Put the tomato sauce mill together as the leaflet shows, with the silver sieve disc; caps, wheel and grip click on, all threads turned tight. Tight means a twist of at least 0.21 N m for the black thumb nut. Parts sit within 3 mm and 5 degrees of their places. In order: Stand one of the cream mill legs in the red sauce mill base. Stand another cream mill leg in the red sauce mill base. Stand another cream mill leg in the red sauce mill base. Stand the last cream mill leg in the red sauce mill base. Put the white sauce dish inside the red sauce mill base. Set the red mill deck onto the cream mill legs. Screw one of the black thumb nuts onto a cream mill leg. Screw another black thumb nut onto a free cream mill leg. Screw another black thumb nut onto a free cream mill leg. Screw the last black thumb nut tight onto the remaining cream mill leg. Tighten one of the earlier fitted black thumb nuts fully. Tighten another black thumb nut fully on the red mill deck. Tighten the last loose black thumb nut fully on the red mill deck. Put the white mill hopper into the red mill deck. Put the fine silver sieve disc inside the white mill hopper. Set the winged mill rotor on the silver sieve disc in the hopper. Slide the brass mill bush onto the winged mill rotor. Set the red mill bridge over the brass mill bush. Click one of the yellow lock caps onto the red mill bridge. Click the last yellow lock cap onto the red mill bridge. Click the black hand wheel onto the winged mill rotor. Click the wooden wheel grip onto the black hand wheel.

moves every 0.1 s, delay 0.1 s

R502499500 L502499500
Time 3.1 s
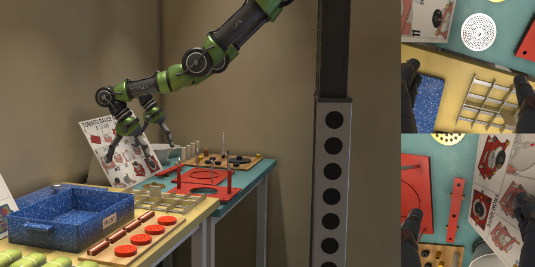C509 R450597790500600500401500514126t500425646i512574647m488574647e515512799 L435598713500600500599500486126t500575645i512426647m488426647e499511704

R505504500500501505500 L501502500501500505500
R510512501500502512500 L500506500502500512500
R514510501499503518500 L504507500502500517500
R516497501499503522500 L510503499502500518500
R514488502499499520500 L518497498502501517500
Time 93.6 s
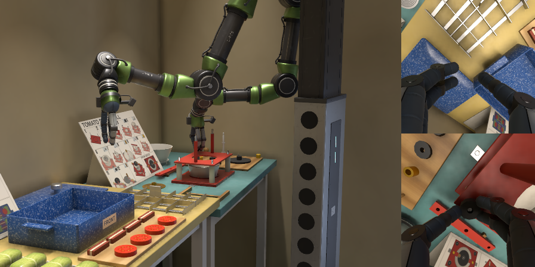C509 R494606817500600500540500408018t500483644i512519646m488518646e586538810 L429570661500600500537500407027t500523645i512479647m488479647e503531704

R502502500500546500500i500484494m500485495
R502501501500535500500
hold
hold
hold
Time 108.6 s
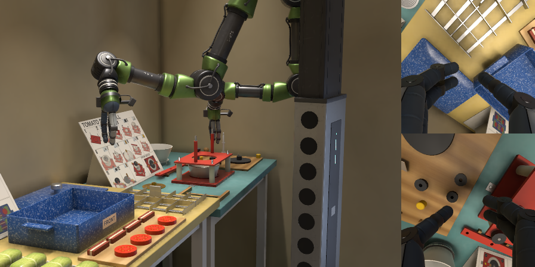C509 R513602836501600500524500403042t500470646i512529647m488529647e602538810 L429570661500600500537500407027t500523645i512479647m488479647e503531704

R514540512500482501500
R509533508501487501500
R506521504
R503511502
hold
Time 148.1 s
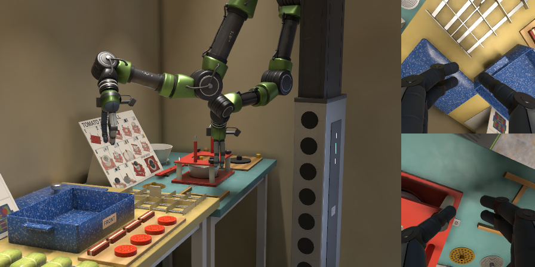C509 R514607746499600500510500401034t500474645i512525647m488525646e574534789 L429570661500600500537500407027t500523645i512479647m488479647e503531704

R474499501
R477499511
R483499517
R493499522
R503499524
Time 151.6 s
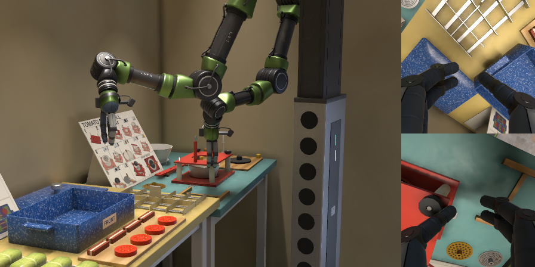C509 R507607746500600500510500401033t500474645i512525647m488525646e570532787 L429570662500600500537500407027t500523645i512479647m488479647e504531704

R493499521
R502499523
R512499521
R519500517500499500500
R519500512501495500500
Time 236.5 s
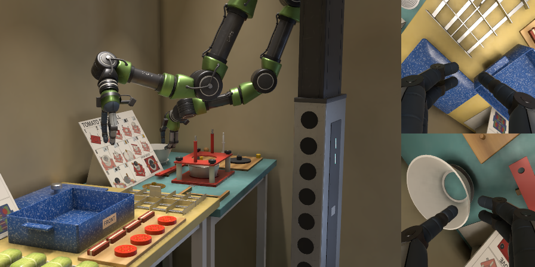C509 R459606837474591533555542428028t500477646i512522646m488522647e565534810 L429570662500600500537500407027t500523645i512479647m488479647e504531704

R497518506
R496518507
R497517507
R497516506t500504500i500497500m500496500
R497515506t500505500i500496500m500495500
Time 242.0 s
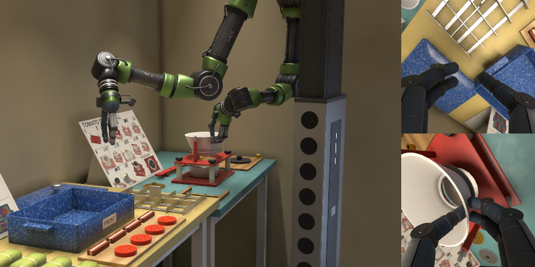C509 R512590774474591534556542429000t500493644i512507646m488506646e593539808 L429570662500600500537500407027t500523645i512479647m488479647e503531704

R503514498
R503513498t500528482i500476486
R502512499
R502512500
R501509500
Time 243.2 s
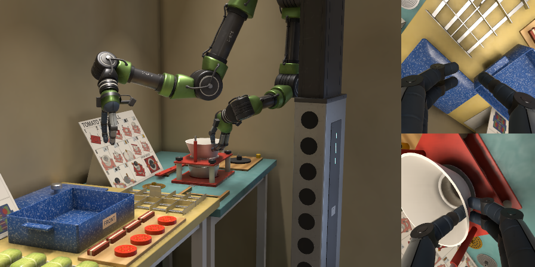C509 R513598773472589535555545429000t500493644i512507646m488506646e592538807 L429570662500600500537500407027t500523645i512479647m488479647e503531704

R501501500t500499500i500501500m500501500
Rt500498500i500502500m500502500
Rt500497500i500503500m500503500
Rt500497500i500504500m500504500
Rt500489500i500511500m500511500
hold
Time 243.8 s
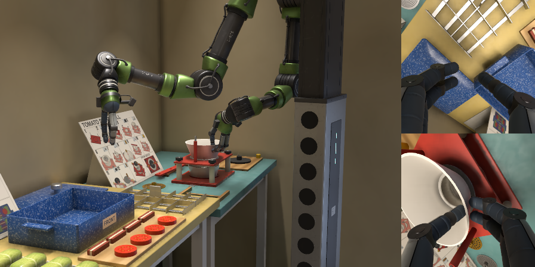C509 R513598773472589535555545429004t500489645i512510646m488510646e592538807 L429570661500600500537500407027t500523645i512479647m488479647e503531704

Rt500492501i500507500
hold
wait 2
R502499500
R503494498
R505488496
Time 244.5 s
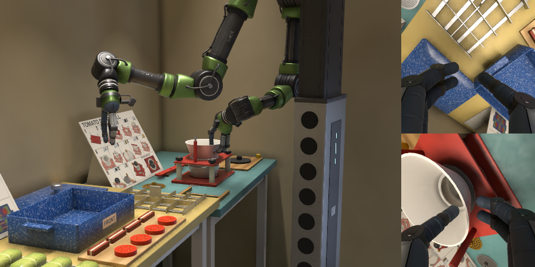C509 R513598773472589535555545429024t500479646i512520647m488520647e592538807 L429570662500600500537500407027t500523645i512479647m488479647e503531704

R507481493
R509475492t500498500i500502500m500502500
R507470494
R505467500499500500500i500502500 L502500502
R504463512498501499500 L504505509500504500500
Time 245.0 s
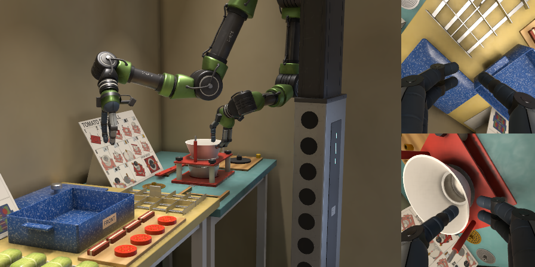C509 R515591771472589535555545429026t500478646i512521647m488521647e592539807 L429570661500600500537500407027t500523645i512479647m488479647e503531704

R504462526497501498500 L506512519500508500500
R505467543496501497500 L508518531500514500500
R506474557495502496500 L510522540500519500500
R508483567494502495500 L511523544500523500500
R508491572493502495500 L511522544500525501500
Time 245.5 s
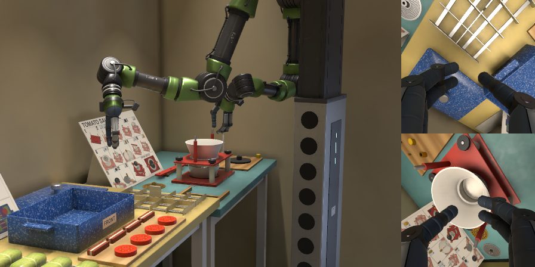C509 R516577784476592530555538426028t500477646i512522647m488522647e602538817 L431577671500600500522500403027t500523645i512479647m488479647e511534709

R508498574493502495500 L510520542500525501500
R508503574492503495500 L510518539500525500500
R508506573492503494500 L510518537500526500500
R508509573491503494500 L510517536500526500500
R507511573491503494500 L509517535501526500500
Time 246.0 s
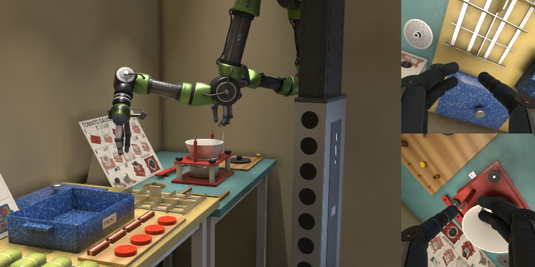C509 R519577811484597521556526421028t500477646i512522647m488522647e616536820 L434584686500600499491499400027t500523645i512479647m488479647e521537713

R508514574491503494500 L509516535501526500500
R507515574492503495500 L508516534501526500500
R507516574492503495500 L509517534500526501500
R507517573492503495500 L508518533500525501500
R507518574492503495500 L509520533500525501500
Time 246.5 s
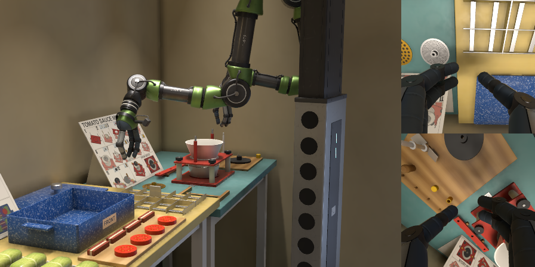C509 R521583842495600507554509416028t500477646i512522647m488522647e617536805 L437592701500600500453500412027t500523645i512479647m488479647e533538716

R507519574493503495500 L509521534501525500500
R507519573493502496500 L509523534501526500500
R507518569494502496500 L509527533501526500500
R507517563495502497500 L508531532500526500500
R506514552497501497500 L508538529500525500500
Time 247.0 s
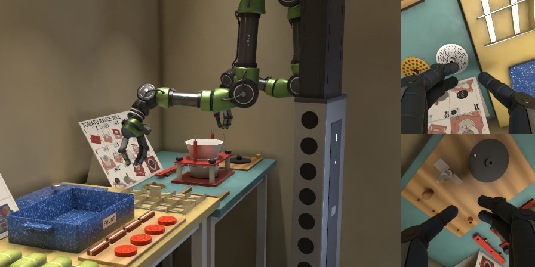C509 R523590871501600496551496414028t500477646i512522647m488522647e600538807 L440601715500600500425500434027t500523645i512479647m488479647e539539716

R505510539498501498500 L507542525500523500500
R503506524 L505541517501519501500
L503534511501514501500
L502522504501508501500
hold
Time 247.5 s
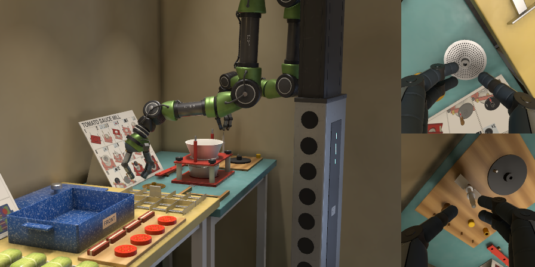C509 R525594884503600494550493414028t500477646i512522647m488522647e594539812 L442616723500600500410500456027t500523645i512479647m488479647e540539715

hold
hold
L501500500
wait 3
R500499499 L500500499
hold
hold
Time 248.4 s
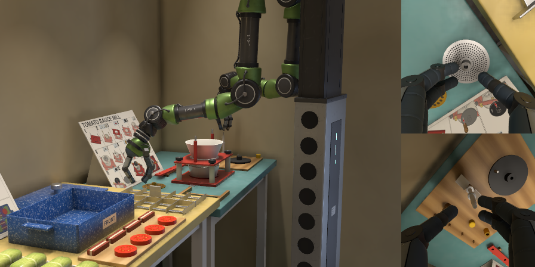C509 R525594884503600494550493414028t500477646i512522647m488522647e594539812 L442619724500600500409500459027t500523645i512479647m488479647e540539715

R501500499
R501500499
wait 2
L501506501500501500500
L502513502
L502519502
L501522502i500501500m500501500
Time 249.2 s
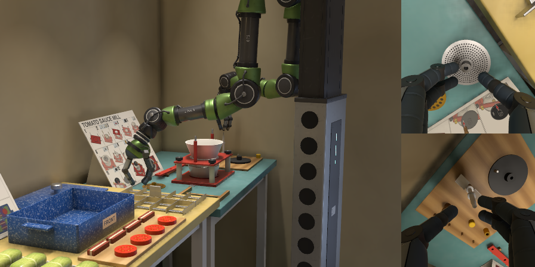C509 R525594883503600494550493414028t500477646i512522647m488522647e594539812 L442621724500600500408500460027t500523645i512479647m488479647e539539716

L501521501t500497499i500503499m500503499
L501518500t500498500i500502500m500502500
L501511499t500497499i500503499m500503499
L501505499500500500500t500493498i500505498m500505498
Lt500499500i500501500m500501500
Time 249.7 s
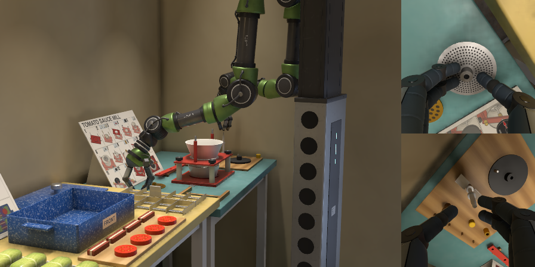C509 R524594883503600494550493414028t500477646i512522647m488522647e594539812 L442628724500600500408500460020t500519644i512482646m488482646e536539716

Lt500499501i500502501m500502501
Lt500499501i500502501m500502501
Lt500497501i500504501m500504501
Lt500496500i500505500m500505500
Lt500496500i500505500m500505500
Lt500496500i500506500m500505500
Lt500500501i500501500m500501500
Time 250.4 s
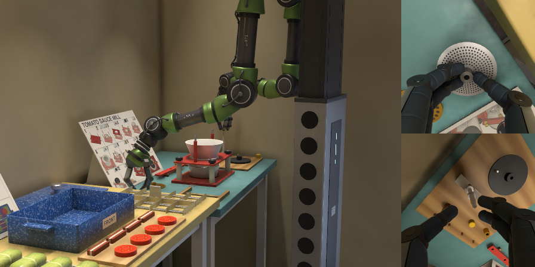C509 R525594883503600494550493414028t500477646i512522647m488522647e594539812 L442628724500600500408500460011t500515646i512488648m488488647e536539716

Lt500496498i500503498m500503498
Lt500492496i500506497m500506497
Lt500489495i500508497m500508497
Li500508497
L501499500
Li500508497m500507497
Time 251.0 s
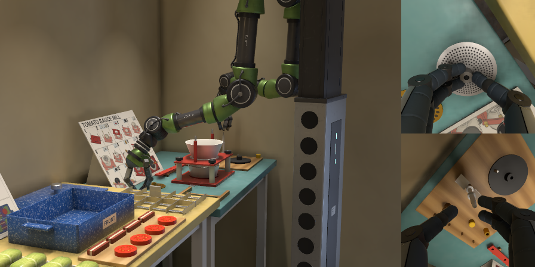C509 R524594883504600494550493414028t500477646i512522647m488522647e594539812 L442629724500600500408500460008t500513645i512488646m488489646e536539716

hold
hold
L501489501
L503479504
L507467515
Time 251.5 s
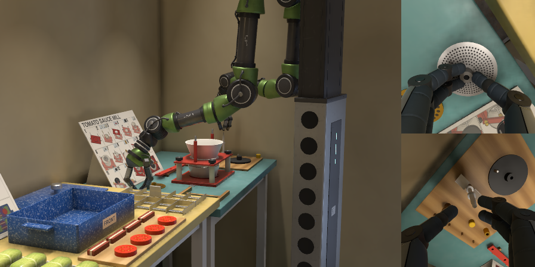C509 R524594883504600494550493414028t500477646i512522647m488522647e594539812 L442626725500600500408500460008t500513645i512488646m488489646e537539716

L512461527
L519456539
L523454547
L528454552
L531455554
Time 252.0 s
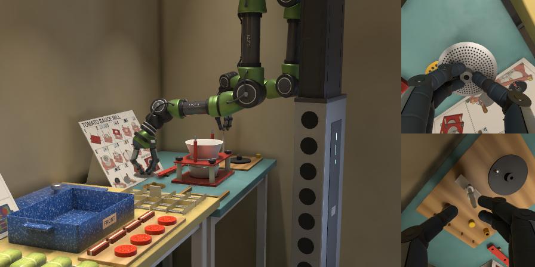C509 R525594883504600494550493414028t500477646i512522647m488522647e594539812 L449610740500600500408499460008t500513645i512488647m488489646e544539714

L535457554
L538459553
L542461552
L545463550
L549466548
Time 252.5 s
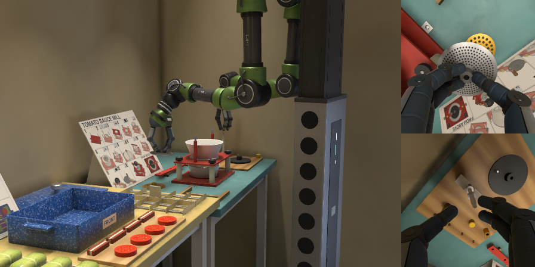C509 R525594884504600494550493414028t500477646i512522647m488522647e594539812 L462595759499600499408499460008t500513645i512488646m488489646e545538711

L553469546
L558473543
L561478541
L562488537
L560498533
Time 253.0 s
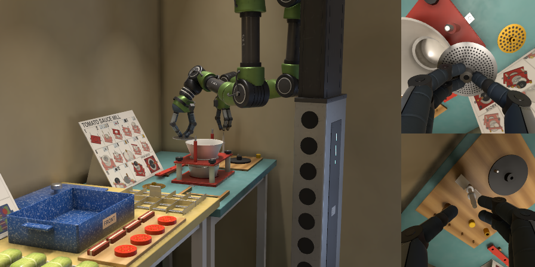C509 R525594884504600494550493414028t500477646i512522647m488522647e594539812 L486583779499600500408499460008t500513645i512488646m488489646e542538710

L552513525
L541525519
L527532511
L516531506
L508522502
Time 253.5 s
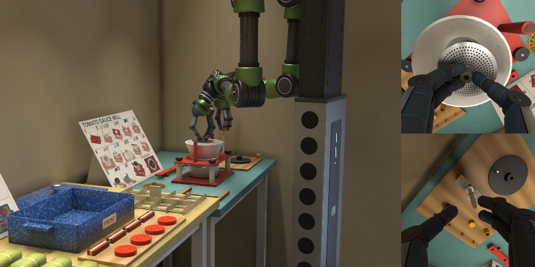C509 R525594884503600494550493414028t500477646i512522647m488522647e594539812 L501592787500600500408499460008t500513645i512488646m488489646e541539711

hold
hold
hold
hold
L500508499
L499518500500500499500
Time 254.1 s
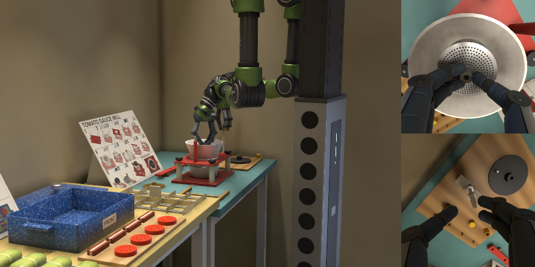C509 R525594884503600494550493414028t500477646i512522647m488522647e594539812 L502595787500600500408500460008t500513645i512488646m488489646e541539711

L499527500
L499531500
L500528500
L501522499501500499500
L501516499
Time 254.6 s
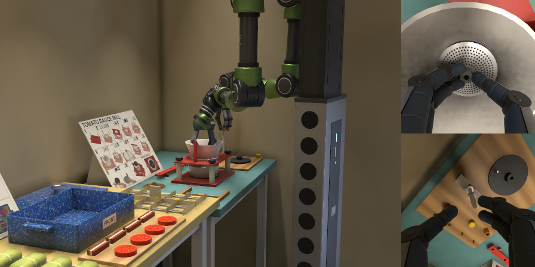C509 R525594884503600494550493414028t500477646i512522647m488522647e594539812 L502606787501600500408501460008t500513645i512488646m488489646e540539712

L501513499
L500508499
L500504499
hold
hold
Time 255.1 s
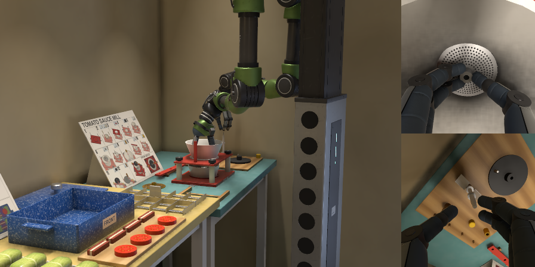C509 R525594884503600494550493414028t500477646i512522647m488522647e594539812 L502610787502600500408502460008t500513645i512488646m488489646e540539712

hold
Lt500493497i500507497m500506498
Lt500498499i500501499m500500499
Lt500505500i500495500m500494500
Lt500507501i500493500m500492500
Lt500507501i500493500m500492500
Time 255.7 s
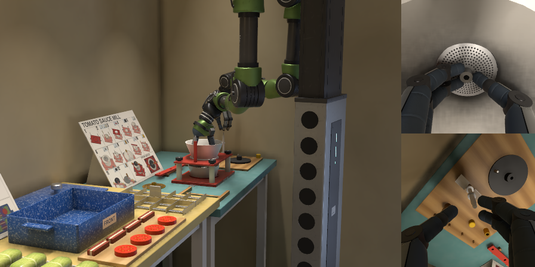C509 R525594884503600494550493414028t500477646i512522647m488522647e594539812 L502610787502600500408502460013t500516645i512486646m488486646e540539712

hold
Lt500502500i500498500m500498500
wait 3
L501494500t500499500
L501484500
L501469499
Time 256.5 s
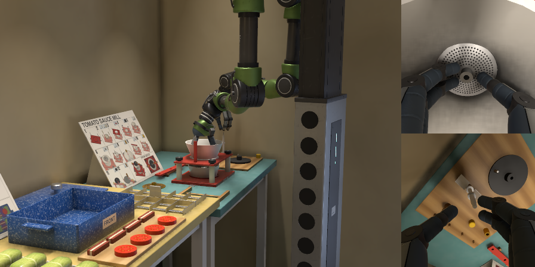C509 R525594884503600494550493414028t500477646i512522647m488522647e594539812 L502610787502600500408502460024t500521645i512480646m488480646e540539712

L500455499
L500444498500499501500
L499438497500497500500
L497440489499493500500
L493446479499488500500
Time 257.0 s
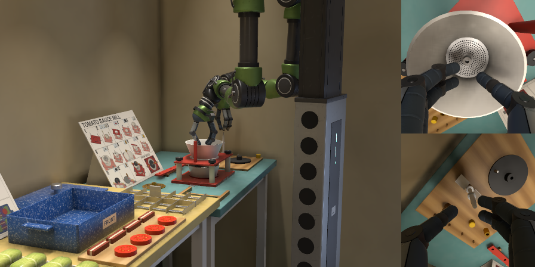C509 R525594884503600494550493414028t500477646i512522647m488522647e594539812 L501593787501600501409501459023t500520645i512480646m488480646e541539711

L489456467500484501500
L486467457502482501500
L484478450503481502500
L483486448503480502500
L482492448502479503500
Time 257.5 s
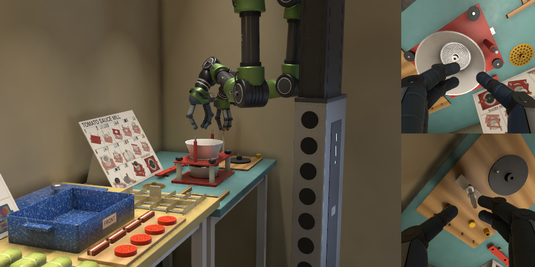C509 R525594884503600494550493414028t500477646i512522647m488522647e594539812 L497576775500600502419502441023t500520645i512480646m488480646e543538706

L482496449502478502500
L482499449501477502500
L482501448500476501500
L483502450498478500500
L485503456498481499500
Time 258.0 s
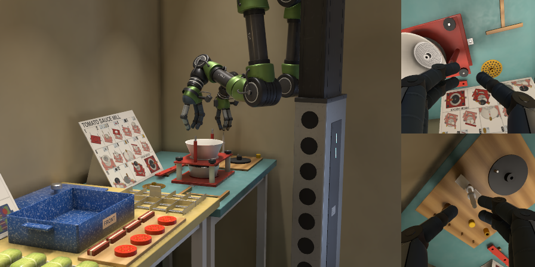C509 R525594884503600494550493414028t500477646i512522647m488522647e594539812 L489574754497600505440502420023t500520645i512480646m488480646e552536698

L487504461497483498500
L488504465497485498500
L486505461497486498500
L483507451498488498500
L479510441498491498500
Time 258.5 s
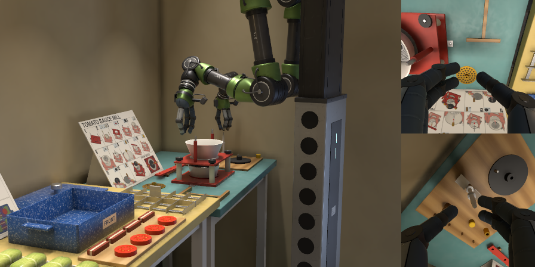C509 R525594884503600494550493414028t500477646i512522647m488522647e594539812 L484575738499600501462501408023t500520645i512480646m488480646e558536701

L477512434499495499500
L477513432
L476514431
L477514434
L478514437
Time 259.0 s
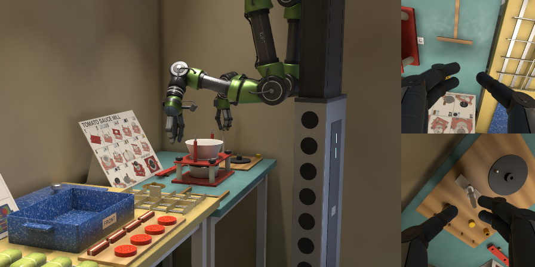C509 R525594883503600494550493414028t500477646i512522647m488522647e594539812 L474581710501600501469501405023t500520645i512480646m488480646e562536712

L481512446
L485510456
L490507470
L495504483
L498501492
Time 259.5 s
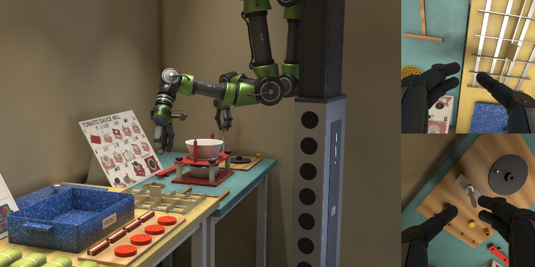C509 R524594883503600494550493414028t500477646i512522647m488522647e594539812 L467585692501600501469501405023t500520645i512480646m488480646e558537718

hold
hold
hold
R500504495
R500509490
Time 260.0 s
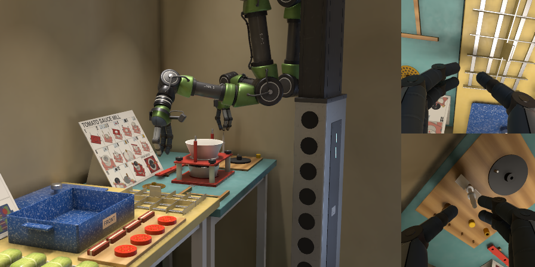C509 R524594883503600494550493414028t500477646i512522647m488522647e594539812 L467586691500600500469500405023t500520645i512480646m488480646e557537718

R500520490
R500529492
R500535496
R501535498t500501500
R501530499t500505498i500497499m500497499
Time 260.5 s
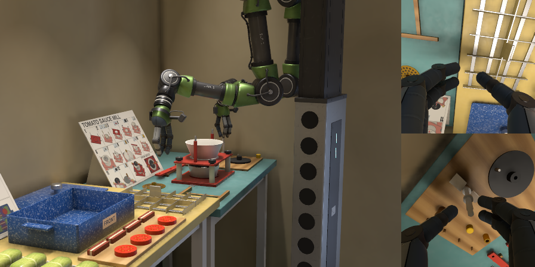C509 R524604881504600494550493414028t500477646i512522647m488522647e595539811 L467586691500600500469500405023t500520645i512480646m488480646e557537718

R501523500t500503500i500497500m500497500
R501514500t500505499i500496499m500496499
Rt500508497i500494498m500494498
Rt500499500i500500501m500500501
Rt500501501i500498501m500498501
